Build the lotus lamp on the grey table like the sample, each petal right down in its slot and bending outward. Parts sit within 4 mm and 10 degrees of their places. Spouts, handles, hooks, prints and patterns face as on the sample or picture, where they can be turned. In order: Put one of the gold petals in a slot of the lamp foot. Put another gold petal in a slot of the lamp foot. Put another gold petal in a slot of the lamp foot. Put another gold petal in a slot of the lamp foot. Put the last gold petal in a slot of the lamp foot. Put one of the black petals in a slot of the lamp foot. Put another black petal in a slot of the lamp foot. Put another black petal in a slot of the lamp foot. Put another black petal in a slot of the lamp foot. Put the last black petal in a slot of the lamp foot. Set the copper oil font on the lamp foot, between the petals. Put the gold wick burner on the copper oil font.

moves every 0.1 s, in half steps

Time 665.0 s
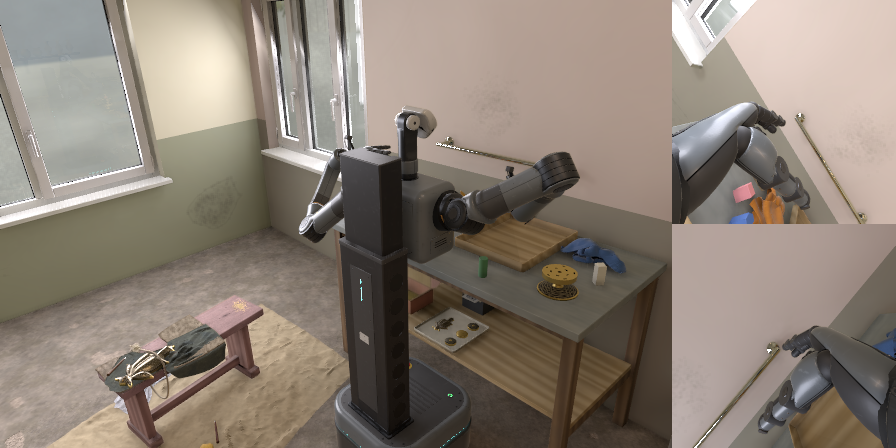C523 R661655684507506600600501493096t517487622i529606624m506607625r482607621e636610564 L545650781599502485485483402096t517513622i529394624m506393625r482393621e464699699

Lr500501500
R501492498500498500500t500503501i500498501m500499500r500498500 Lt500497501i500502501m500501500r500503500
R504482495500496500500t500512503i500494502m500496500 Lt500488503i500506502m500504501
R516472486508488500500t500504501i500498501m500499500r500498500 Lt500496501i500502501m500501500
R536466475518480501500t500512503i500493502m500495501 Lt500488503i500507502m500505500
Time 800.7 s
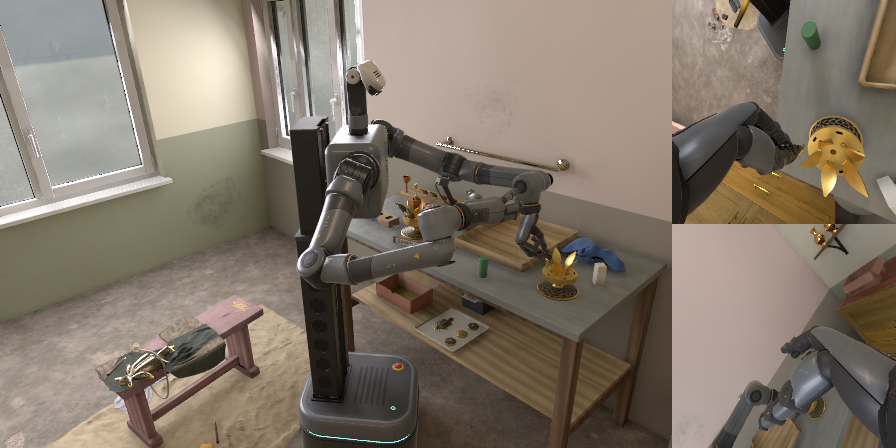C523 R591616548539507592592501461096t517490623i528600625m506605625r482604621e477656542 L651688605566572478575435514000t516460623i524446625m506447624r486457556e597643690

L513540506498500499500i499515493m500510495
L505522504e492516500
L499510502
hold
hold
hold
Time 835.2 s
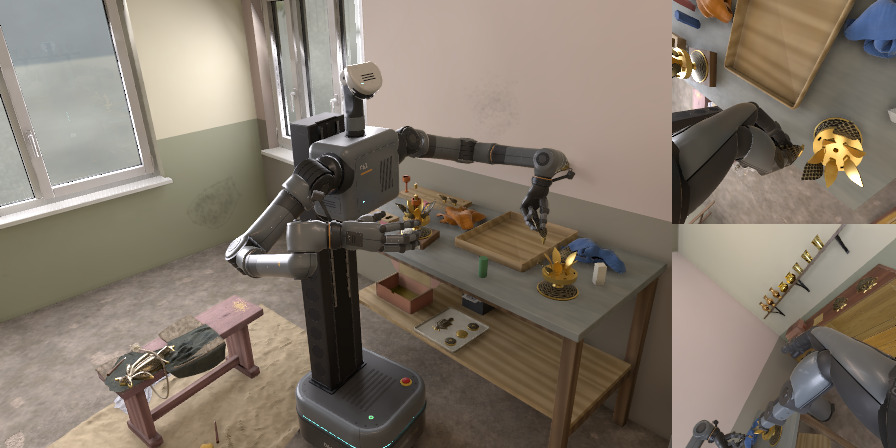C523 R527615517579507561561501421096t517490623i528600625m506605625r482604621e425656567 L658680629499571430538435434000t517461623i524447625m506449625r486457556e613636714

L508572471
L510564480500500500500
L508548488
L504528495501500498500
L500514500
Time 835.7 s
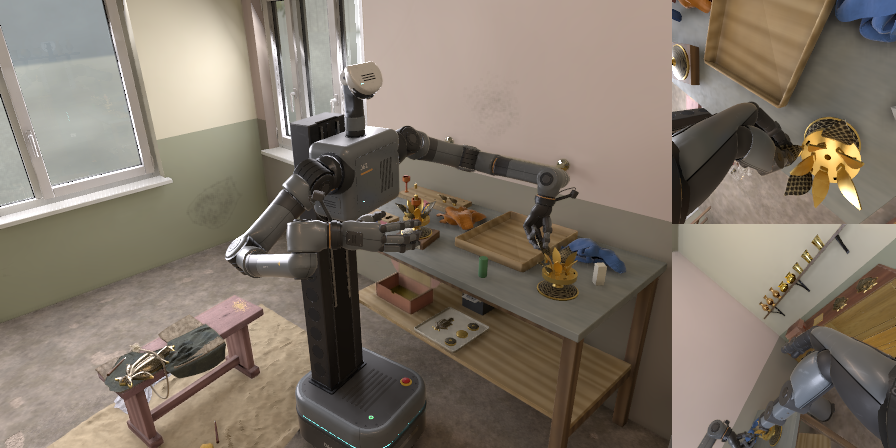C523 R527615517579507561561501421096t517490623i528600625m506605625r482604621e425656567 L660694625499571430537435433000t517461623i524447625m506449625r486457556e614642708

hold
L499502502
hold
hold
hold
L500498500
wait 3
L502500501501502498500
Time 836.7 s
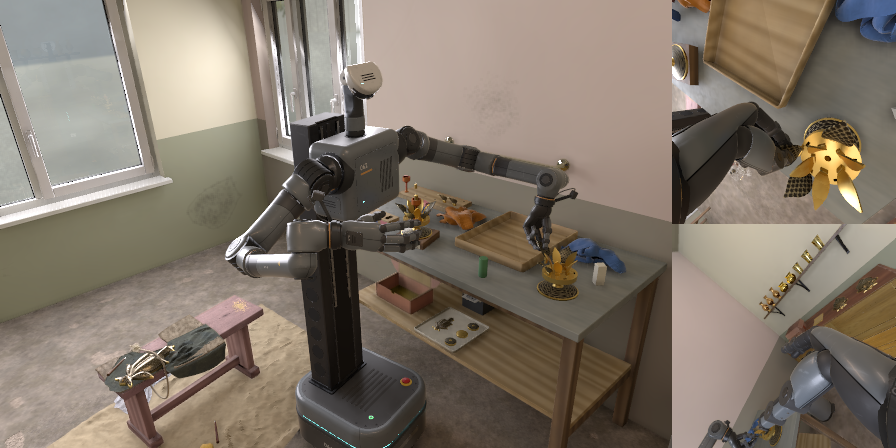C523 R527615517579507561561501421096t517490623i528600625m506605625r482604621e425656567 L660694625499571430537435433000t517461623i524447625m506449625r486457556e614642708

L504502499501504496500
L507504498502504494500
L507506498502504494500
L505506497502502494500
L501506498
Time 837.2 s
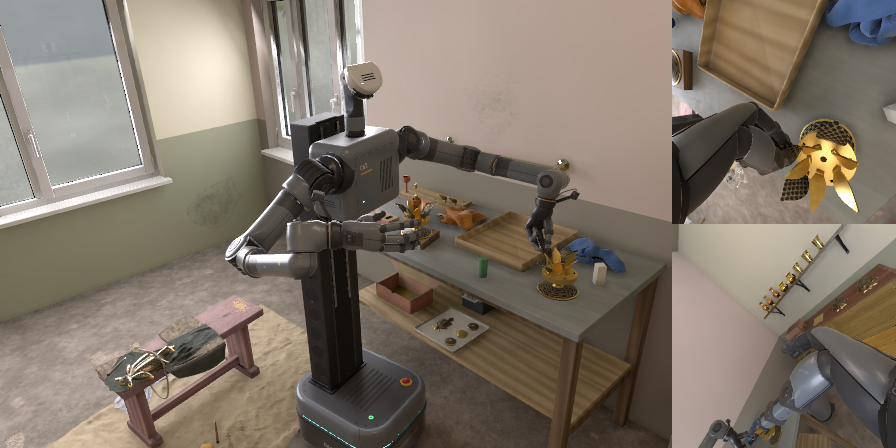C523 R527615517579507561561501421096t517490623i528600625m506605625r482604621e425656567 L661695625500572431532435432000t517461623i524447625m506449625r486457556e614642708

L498506499
L498508499
L498510499
L500510500
L500510500
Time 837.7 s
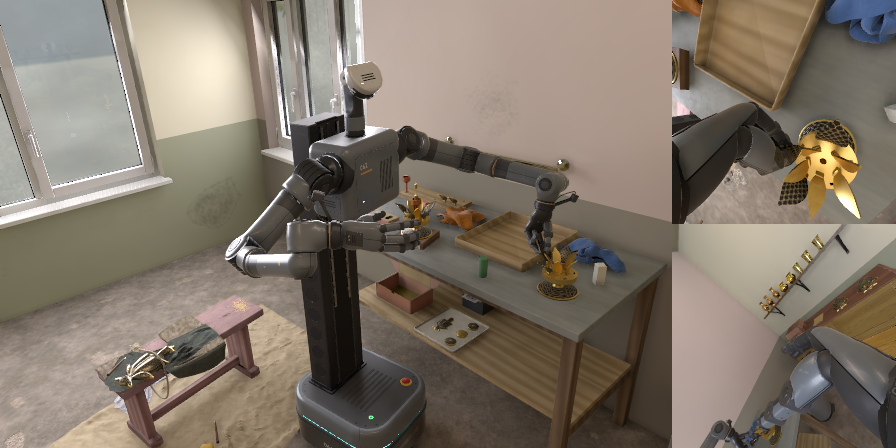C523 R527615517579507561561501421096t517490623i528600625m506605625r482604621e425656567 L661698625501573431532435431000t517461623i524447625m506449625r486457556e614643707

L499510502
L499512502t505475489m500510494
L500510500
L500508500
hold
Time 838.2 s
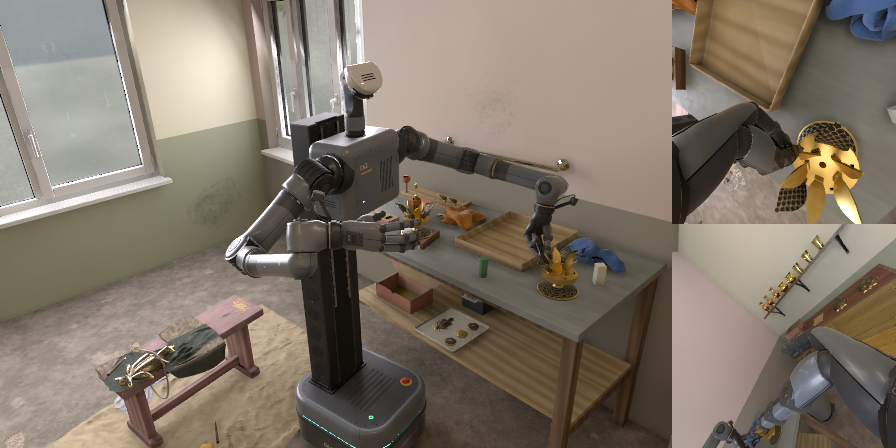C523 R527615517579507561561501421096t517490623i528600625m506605625r482604621e425656567 L661701625501573431532435431000t517461623i524447625m506449624r486457556e614644707

hold
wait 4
L500498500t502487496i499508497m500505498
L500496500t499500500i500501500m500501500
Lt500501500i500499500m500499500
Lt500501500i500498500m500498500
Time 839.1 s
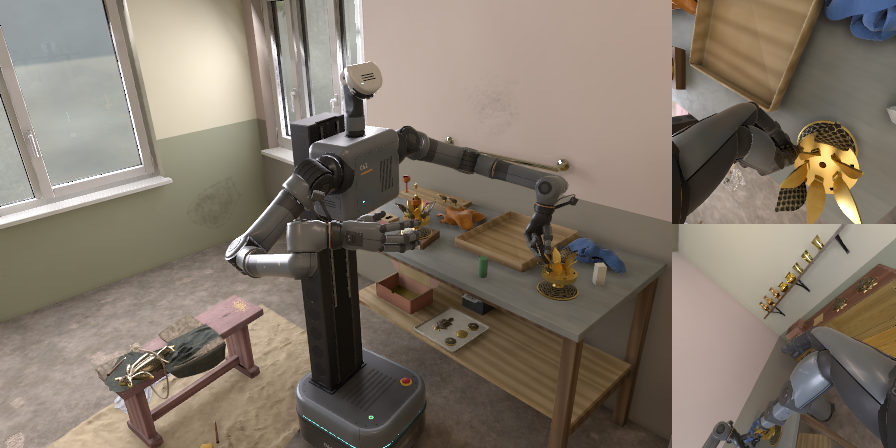C523 R527615517579507561561501421096t517490623i528600625m506605625r482604621e425656567 L661700625501573431532435431000t517463624i524445625m506447625r486457556e614643707

Lt500501499i500498499m500498499
Lt500502499i500497499m500497499
Lt500508500i501492500m500491500r500502504
Lt500511500i501489500m500487500r500503506
Lt500508500r500502507
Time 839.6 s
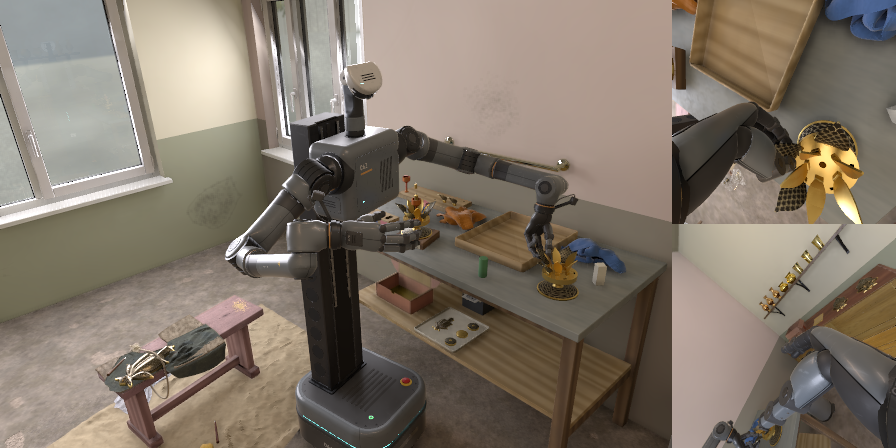C523 R527615517579507561561501421096t517490623i528600625m506605625r482604621e425656567 L661700625501573431532435431019t517471623i525436625m506436624r487459561e614643707

Lt500504500r500501506
Lr500500504
L496498505
L493494511r500500501
L489484518r500500501
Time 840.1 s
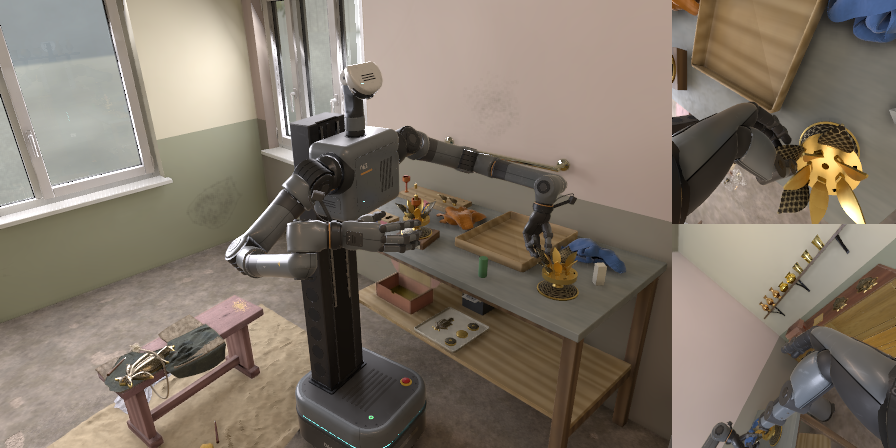C523 R527615517579507561561501421096t517490623i528600625m506605625r482604621e425656567 L660699626501573431532435431024t517474623i525433625m506433624r487460566e613643708

L483472524
L480460528
L482448528e491480533
L485438525499498502500
L487428523499492502500
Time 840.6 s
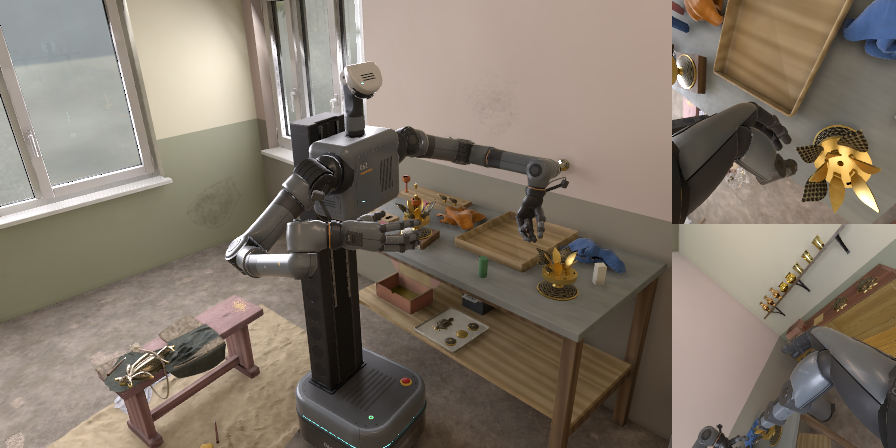C523 R527615517579507561561501421096t517490623i528600625m506605625r482604621e425656567 L656688633501572431532434432024t517474623i525433625m506433624r487460567e611638717

L491424533501488502500
L490426543501484502500
L490436559503480503500
L490446574504476501500
L492450581507474498500e462444556
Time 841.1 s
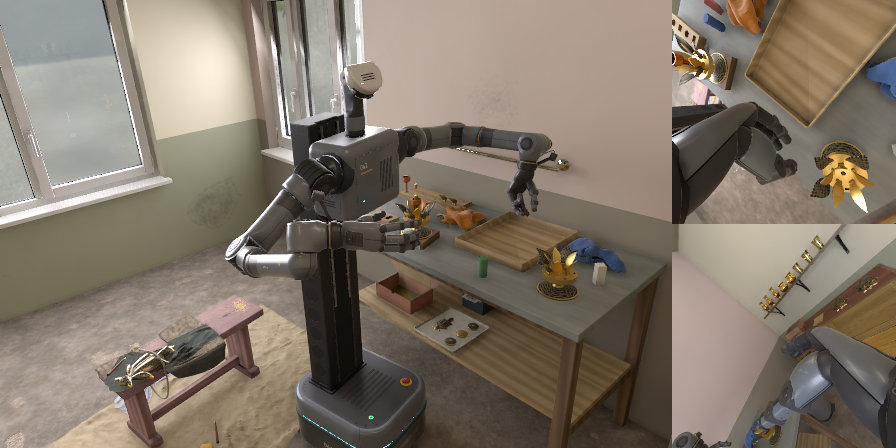C523 R527615517579506561561501421096t517490623i528600625m506605625r482604621e425656568 L653668648514574434545436438024t517474623i525433625m506433624r487460567e606624730

L495450578509476496500e460452549
L501450573510476492500e462462541
L506450568509476490500e466482534
L510450569510474486500e467502530
L511450574511472484500e468518526
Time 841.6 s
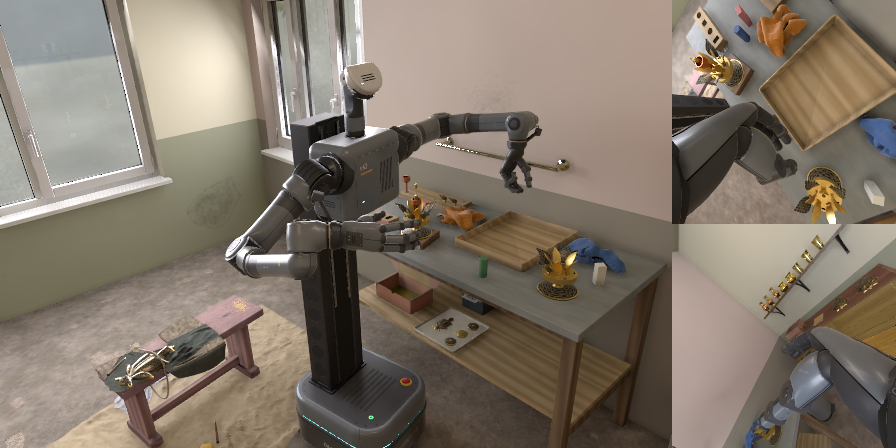C523 R527616517579506561561501421096t517490623i528600625m506605625r482604621e425657567 L654655668535577447553437444024t517474623i525433625m506433624r487460567e595617741

L507454581509470482500e458528532
L505458588506470479500e449524536
L496472596500468477500e428524544
L487484606496468478500e411538546
L475496613489470478500e394558539
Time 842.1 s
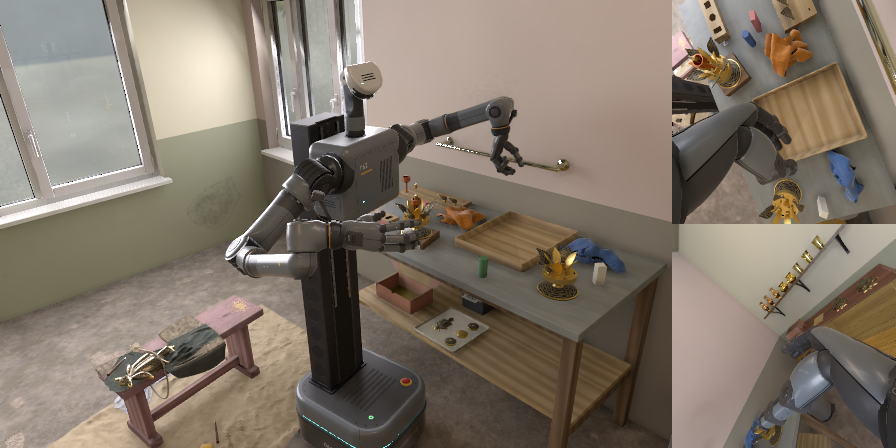C523 R527615517579506561561501421096t517490623i528600625m506605625r482604621e425656567 L654646694562567460554426459024t517474623i525433625m506433624r487460567e578625751

L465510619484472481500
L458524623481474486500
L451534619478476490500
L444542619475478491500
L441544616477480494500e385566464
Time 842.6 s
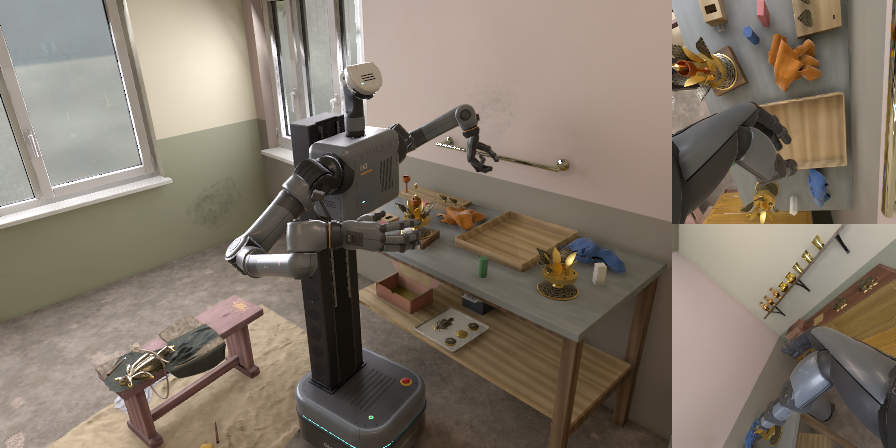C523 R527615517579507561561501421096t517490623i528600625m506605625r482604621e425656567 L641653727578551464550415487024t517474623i525433625m506433624r487460567e543644753

L439548616476482497500e406556457
L438552613475484501500e423538462
L436554613478486504500e440520471
L434552611479486507500e454508479
L434550611481486509500e468496489
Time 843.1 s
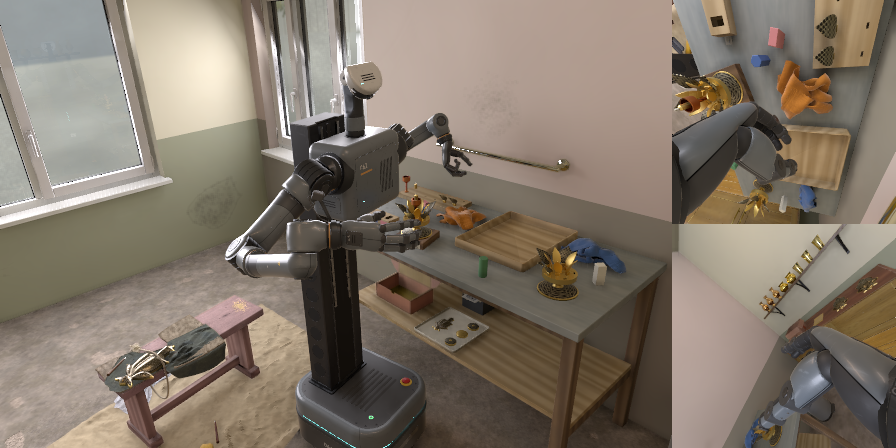C523 R527615517579507561561501421096t517490623i528600625m506605625r482604621e425656567 L625665755582546465552415511024t517474623i525433625m506433624r487460567e524654744

L434550612483486510500e480490499
L436548613487486511500e490482508
L436544613490486514500e500476516
L439542610493486517500e509470521
L445544601498486516500e514472523
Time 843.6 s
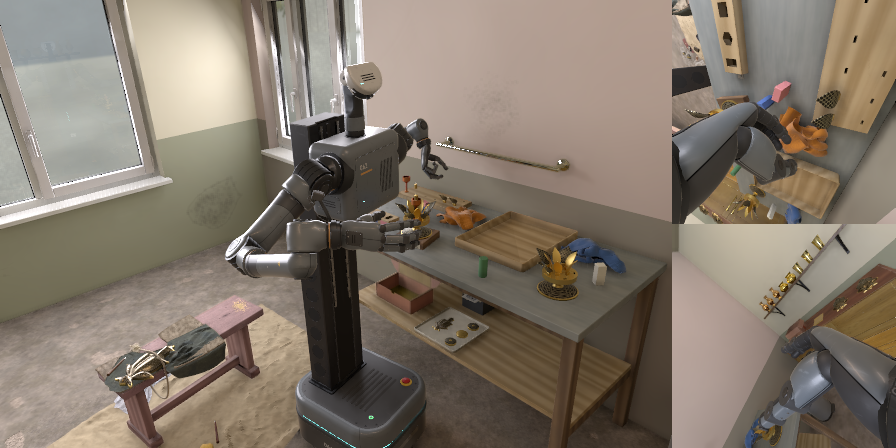C523 R527615517579507561561501421096t517490623i528600625m506605625r482604621e425656567 L606679788580551469559425529024t517474623i525433625m506433624r487460567e521649746

L457552581500486515500
L467562561503486513500
L482570536504488507500
L494572515501492502500
L499566504
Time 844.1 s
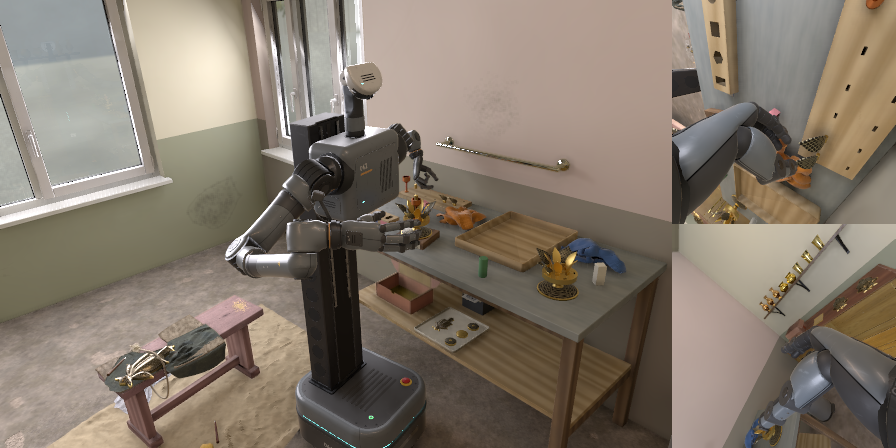C523 R527615517579507561561501421096t517490623i528600625m506605625r482604621e425657567 L600695800579556477561429535024t517474623i525433625m506433624r487460567e525648748

L500554500
L500536500502498501500
L500522500
L500510500
hold
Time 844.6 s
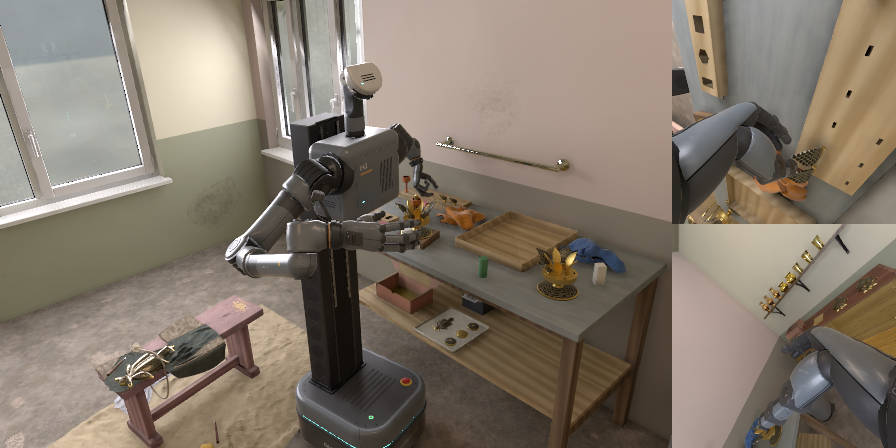C523 R527615517579507561561501421096t517490623i528600625m506605625r482604621e425657567 L600704800579557478561429535024t517474623i525433625m506433624r487460567e526650747

hold
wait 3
L504504499
L510508501
L518516503
L524522504e529510500
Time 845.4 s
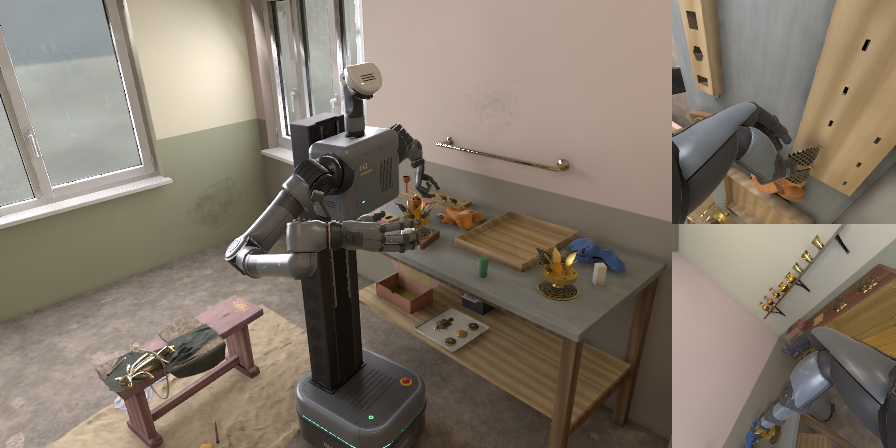C523 R527615517579507561561501421096t517490623i528600625m506605625r482604621e425657567 L602707801579557478561429535024t517474623i525433625m506433624r487460567e528651747

L529526506501500498500
L531526507t500497500i500502500m500502500
L526524505t500495500i500505500m500504500
L520516503m500504500
L512510501t500496500i500505500m500504500
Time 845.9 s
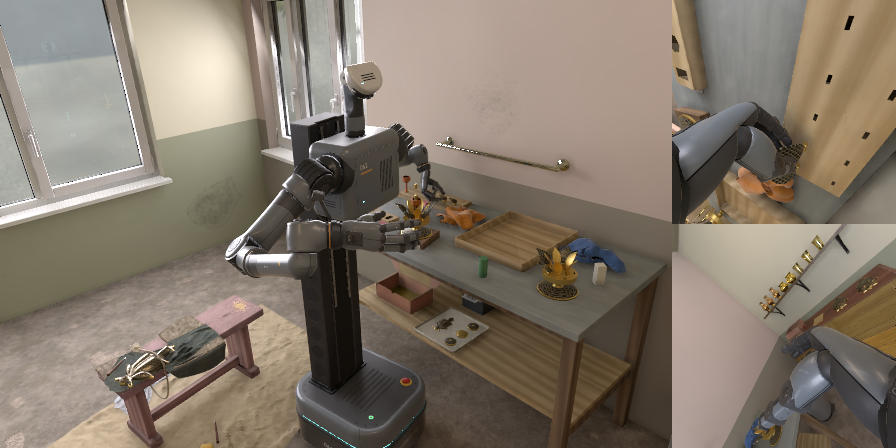C523 R527615517579507561561501421096t517490623i528600625m506605625r482604621e425656567 L609713802580556478560428535016t517469623i525437625m506436624r487460567e537652748

L506506502t500496500i500505500m500504500
L502504501t500496500i500505500m500504500
Lt500496500i500505500m500505500
Lt500496500i500505500m500505500
Lt500496500i500505500m500505500
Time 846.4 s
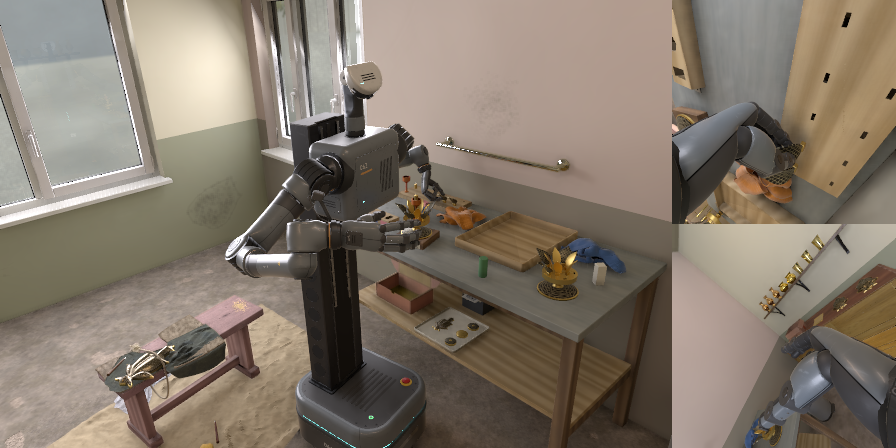C523 R527615517579507561561501421096t517490623i528600625m506605625r482604621e425656567 L610713802580556478560428535004t517464624i524444625m506442624r487460567e538652748

Lt500496500i500505500m500505500
Lt500495500i500501500m500505500
Lt501492497i500505498m500503498r500500499
Lt502482493i499510496m500506496r500500497
Lt503475488i499514493m500510493
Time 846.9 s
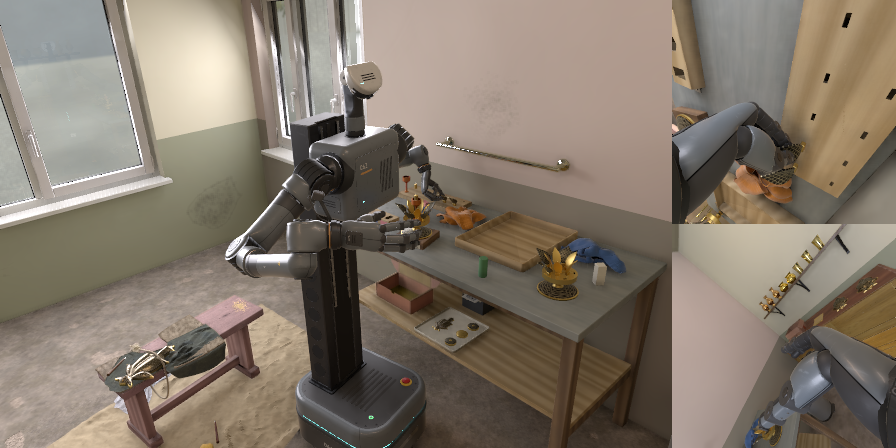C523 R527615517579507561561501421096t517490623i528600625m506605625r482604621e425656567 L610713802580556478560428535000t517460623i524446625m506447624r487460565e538652748

L500494500i499514494r500500497
L500486500i499515494m500511495r500500497
L500472500r500500497
L498458499r500500497
L500438500
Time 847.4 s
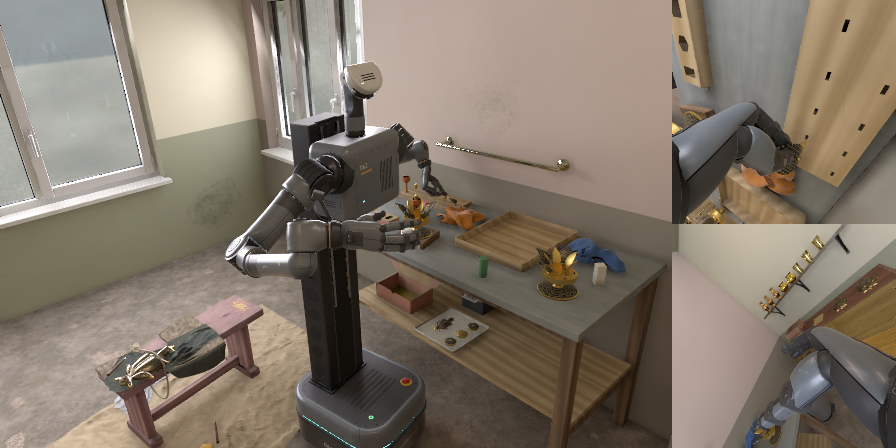C523 R527615517579507561561501421096t517490623i528600625m506605625r482604621e425656567 L610706802580556478560428535000t517460623i524446625m506447624r487460560e536651749

L500422500m500510494r500499497
L500408500500498500500e481478509
L502402494e481478507
L506410477500496500500r500499498e479486502
L514424456498492499500
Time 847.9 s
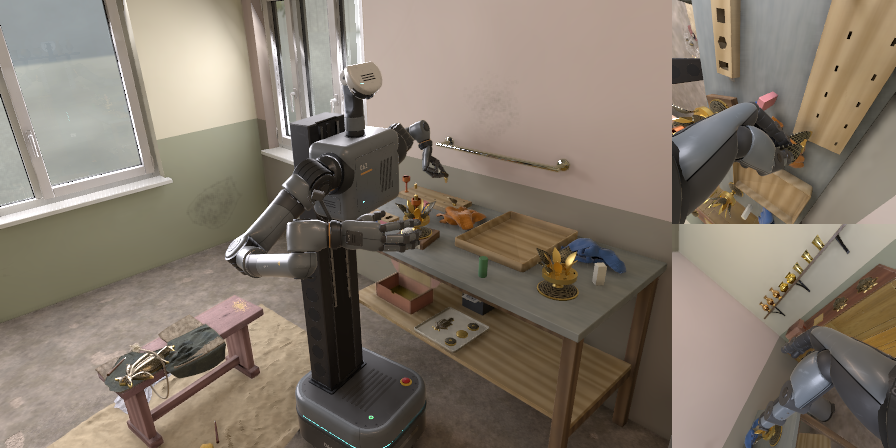C523 R527615517579507561561501421096t517490623i528600625m506605625r482604621e425656567 L610684800580557480560428536000t517460623i524446625m506447624r487458557e531645751

L524440428497488503500
L535448402496486505500
L545456384496486507500
L549462375495486509500e505524489
L554464372495486511500e522522494
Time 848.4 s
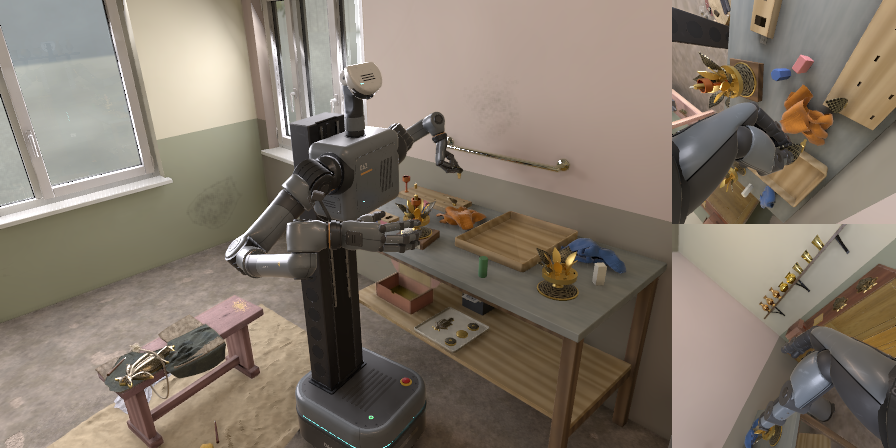C523 R527615517579507561561501421096t517490623i528600625m506605625r482604621e425656567 L621670770578562491558433546000t517460623i524446625m506447624r487458556e526649748

L558462373496486513500e538512504
L562460372498486514500
L565462371500486515500
L566464373502486517500
L567466371503486518500e598452527
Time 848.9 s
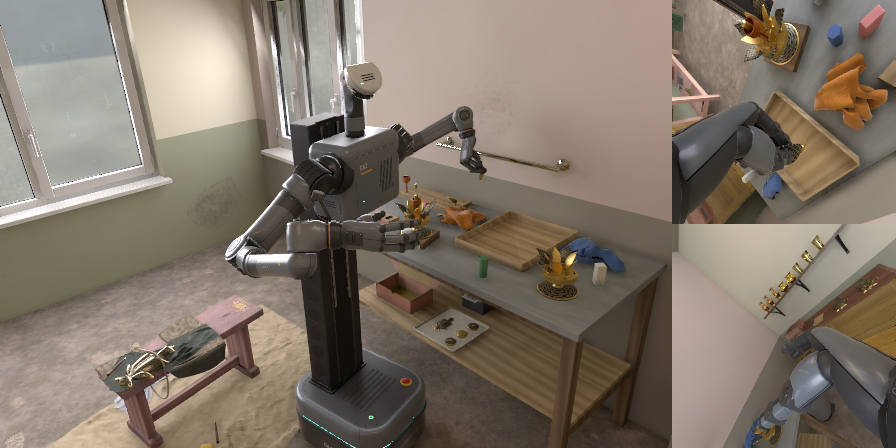C523 R527615517579507561561501421096t517490623i528600625m506605625r482604621e425656567 L637661736569573502560442554000t517460623i524446625m506447624r487458556e542648751

L567470371505486518500e611444520
L564476372505486518500e621444506
L562482374503486518500t504477490i499516493m500509495r500499500e619430498
L555488374502484515500e614426486
L546496378503484513500
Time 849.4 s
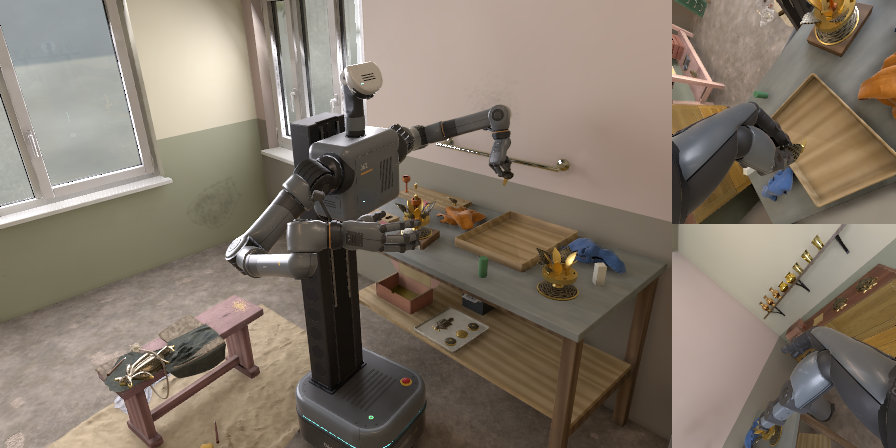C523 R527616517579507561561501421096t517490623i528600625m506605625r482604621e425656567 L652656705556582513562448560000t517460623i524446625m506447624r486457556e573631752

L539502380501484511500
L530508382498484506500
L522514384498484501500e567458458
L515520384496484499500
L510522389495484495500
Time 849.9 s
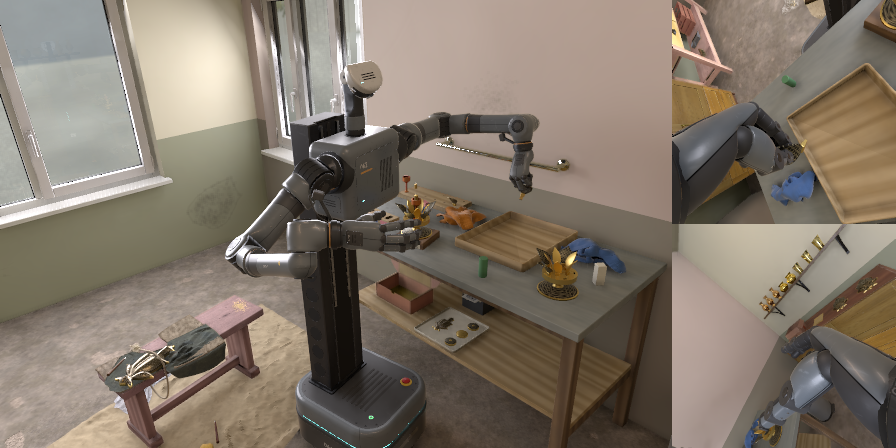C523 R527615517579507561561501421096t517490623i528600625m506605625r482604621e425656568 L659660671548585523553451569000t517460623i524447625m506447624r486457556e595616741

L505522398496486491500
L504520410497488489500e543492458
L503520407497490487500e549544451
L505522391498490485500e555574434
L508520380501490482500
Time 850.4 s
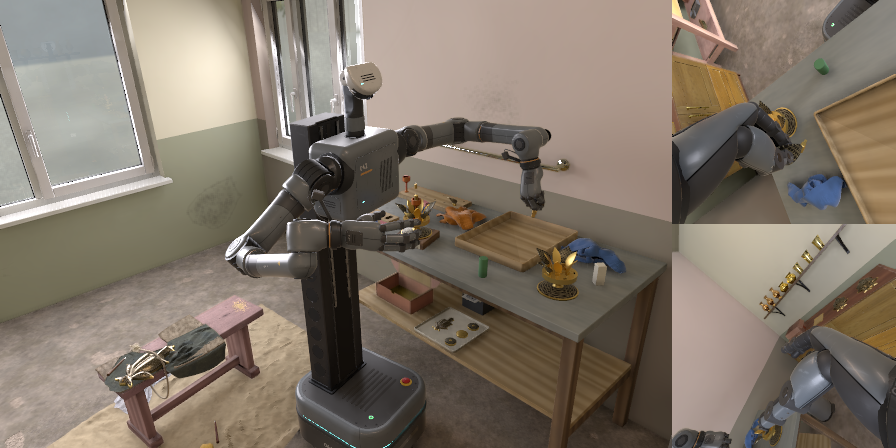C523 R527615517579507561561501421096t517490623i528600625m506605625r482604621e425657567 L660666645555579528538446575000t517460623i524447625m506447624r486457556e608620727

L510518374504490478500
L510516372507490475500
L515510371507492475500
L518512374507492475500
L522518384508490477500e521510377
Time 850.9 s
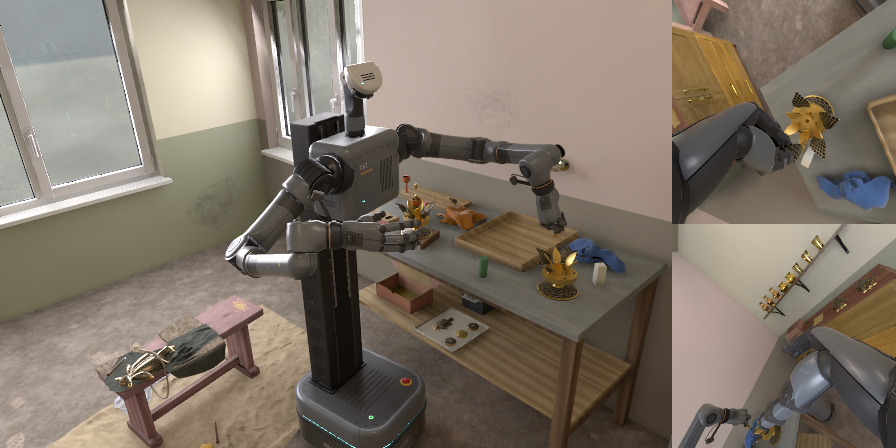C523 R527616517579507561561501421096t517490623i528600625m506605625r482604621e425656568 L665670611566564539518435574000t517460623i524446625m506447624r486457556e621631696

L519530400505490483500
L515546423503492490500
L508564450499494498500
L501578473498496499500
L498580491
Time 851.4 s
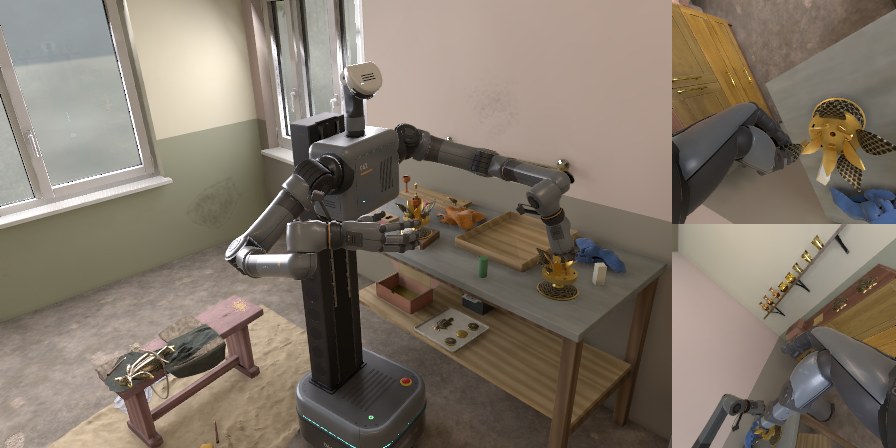C523 R527615517579507561561501421096t517490623i528600625m506605625r482604621e425656567 L667685596567559546509433574000t517460623i524446625m506447624r486457556e621636675

L497568497
L497548497
L497528497
L498512499
hold
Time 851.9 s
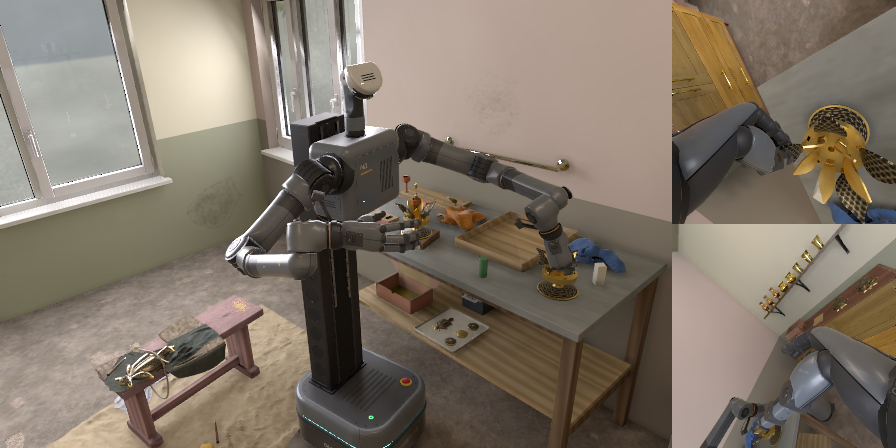C523 R527615517579507561561501421096t517490623i528600625m506605625r482604621e425656567 L667695595567559545510433574000t517460623i524446625m506447624r486457556e619640673

hold
hold
hold
Lt505477490i499517492m500509496
hold
hold
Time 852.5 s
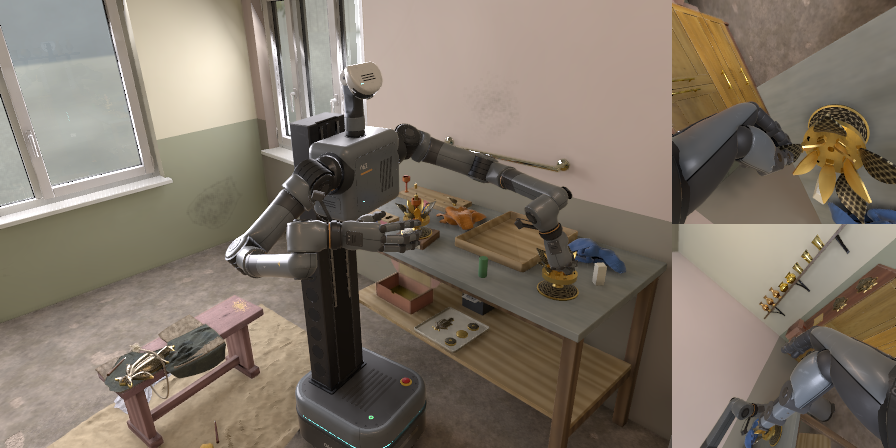C523 R527615517579507561561501421096t517490623i528600625m506605625r482604621e425656567 L667695595567559545510433574000t517460623i524447625m506447624r486457556e619640673

L500500500499500502500
L501502502499500504500
L501504502498500506500
L501506502498500508500
L501506502
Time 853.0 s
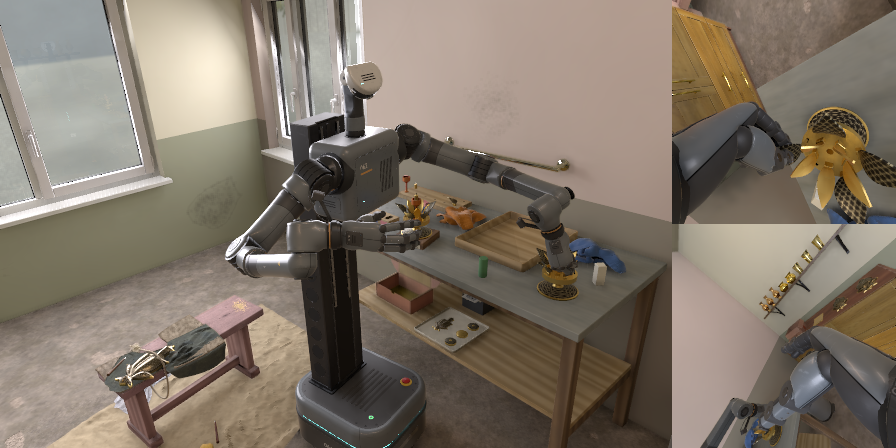C523 R527615517579507561561501421096t517490623i528600625m506605625r482604621e425656567 L667696595564563544513435575000t517460623i524447625m506447624r486457556e619641674

L501506502499500502500
L502506501
L502508499
L502508499
L500510500
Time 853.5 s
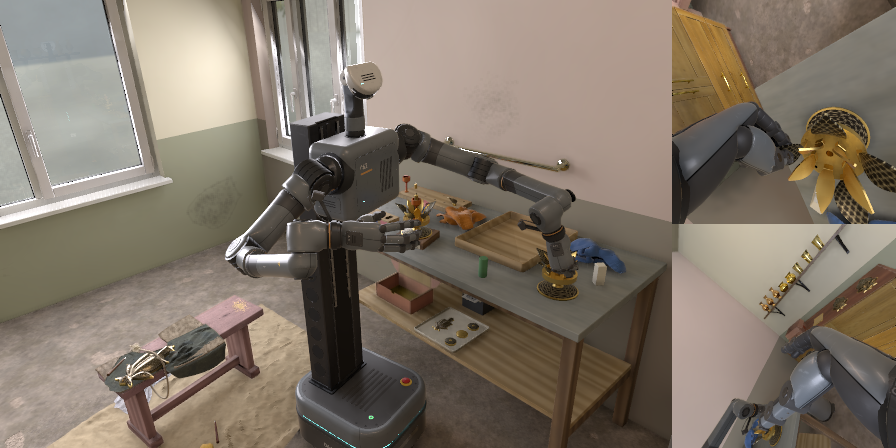C523 R527615517579507561561501421096t517490623i528600625m506605625r482604621e425656567 L668698595564563544513435575000t517460623i524447625m506447624r486457556e619642673

L498510501
L498512501
L500510500
L500510500
L498508499
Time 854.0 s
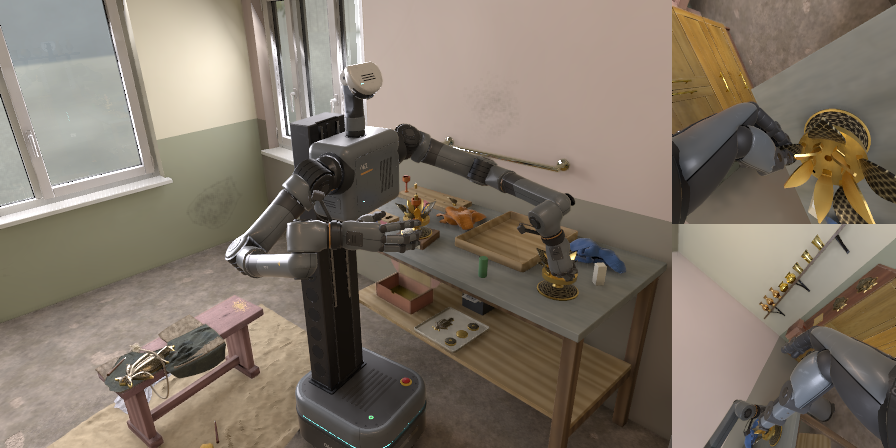C523 R527615517579507561561501421096t517490623i528600625m506605625r482604621e425656567 L668701596564563544513435575000t517460623i524447625m506448624r486457556e618643673

hold
hold
hold
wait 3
L499500502t502488496i499509497m500504498
L499498502t500501500i500501500m500501500
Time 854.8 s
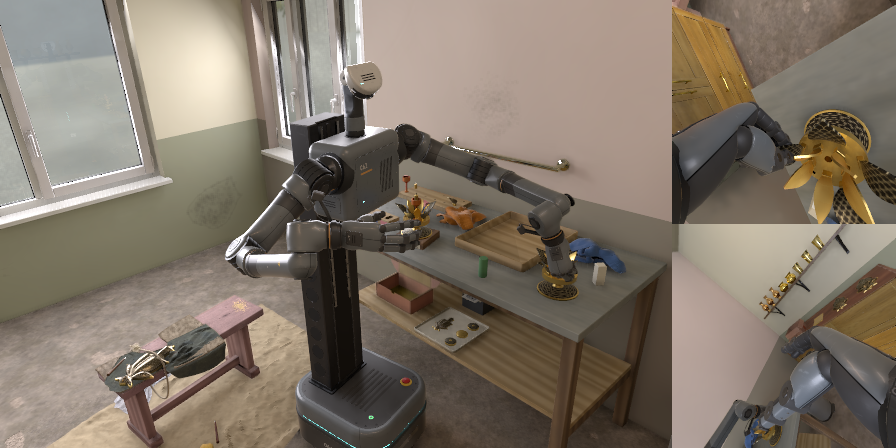C523 R527615517579507561561501421096t517490623i528600625m506605625r482604621e425656567 L668701595564563544513435575000t517461623i524447625m506448624r486457556e618643673

L500498500i500499500m500499500
Lt500501500i500499500m500498500
Lt500501500i500498500m500497500
Lt500502500i500497500m500497500
Lt500509500i501490500m500491500r500501504
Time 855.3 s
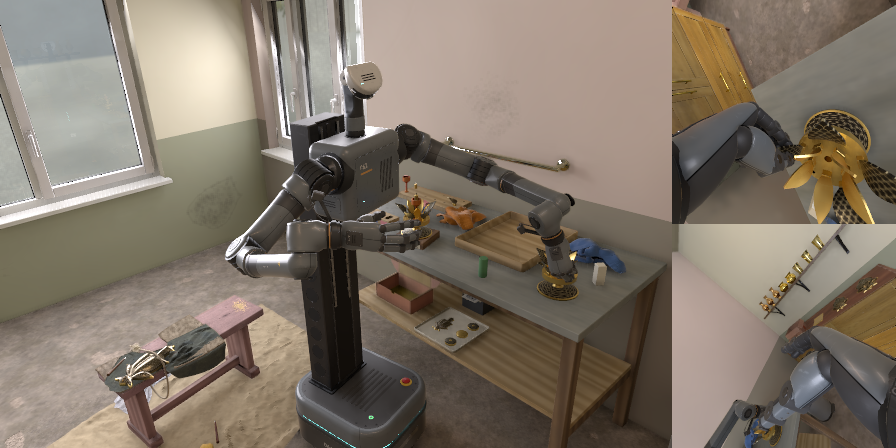C523 R527615517579507561561501421096t517490623i528600625m506605625r482604621e425656567 L668701595564563544513435575003t517464624i524444625m506444625r486457556e618643673

Lt500510500i501488500m500489500r500503506
Li501491499r500503507
Lr500501506
Lr500500504
Lr500500503
